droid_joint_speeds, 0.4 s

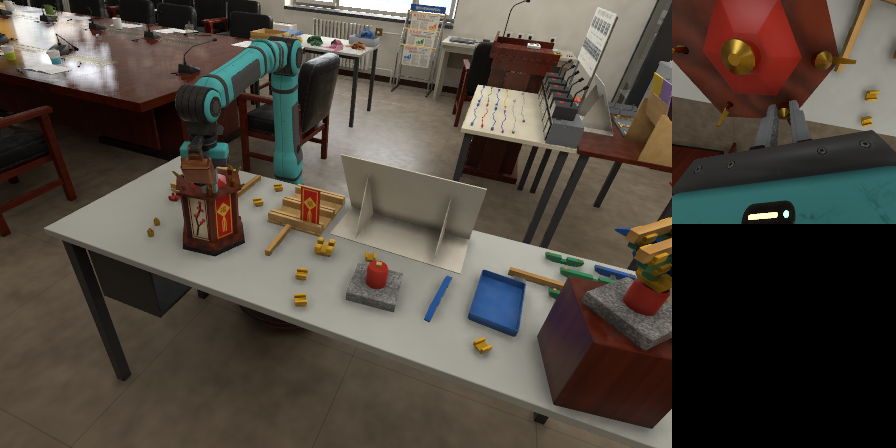R joints 12 0 96 0 84 -18, 648 -125 993, 0 0 -100, -11 99 0, 17. Camera 1557 223 1518, -83 0 -56, -5 100 7

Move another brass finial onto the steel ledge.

[0.03, 0.01, -0.04, -0.01, 0.03, -0.57, 1.00]
